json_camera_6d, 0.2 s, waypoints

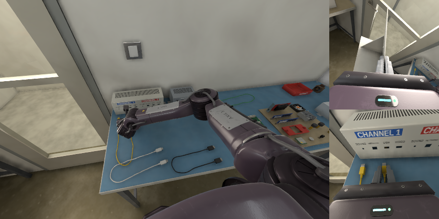R -211 50 756, -20 -19 96, 97 -17 17, 13. L -676 131 176, -30 -8 95, 72 -67 18, 3. Base. Head -25 46. Camera 598, 0 -69 -72
{"right": {"position": [-0.211, 0.050, 0.756], "rotation": [-0.130, -0.967, -0.218, 0.970, -0.170, 0.173], "gripper": 0.013}, "left": {"position": [-0.676, 0.131, 0.176], "rotation": [-0.624, -0.737, -0.259, 0.720, -0.671, 0.177], "gripper": 0.003}, "base": [0.000, 0.000, 0.000], "head": [-0.435, 0.802]}

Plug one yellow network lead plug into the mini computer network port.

{"right": {"position": [-0.210, 0.050, 0.743], "rotation": [-0.129, -0.967, -0.218, 0.970, -0.168, 0.174], "gripper": 0.000}, "left": {"position": [-0.676, 0.131, 0.175], "rotation": [-0.624, -0.736, -0.261, 0.720, -0.672, 0.174], "gripper": 0.000}, "base": [0.000, 0.000, 0.000], "head": [-0.435, 0.802]}
